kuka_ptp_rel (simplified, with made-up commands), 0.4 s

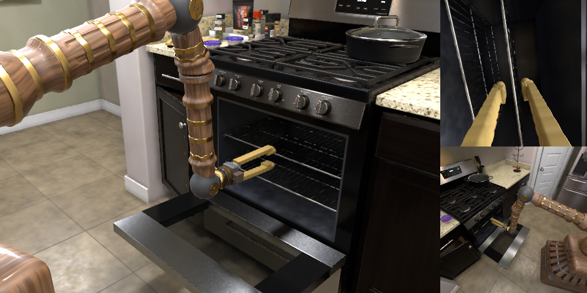R joints 9 73 102 9 -83 -91, 1091 -212 538, 95 -30 -5, 5 -1 100, 36. Camera -202 -693 1196, 81 43 -41, 47 -88 0

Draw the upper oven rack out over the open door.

PTP_REL {A1 0.47, A2 0.65, A3 -4.41, A4 -0.37, A5 3.73, A6 -0.54}
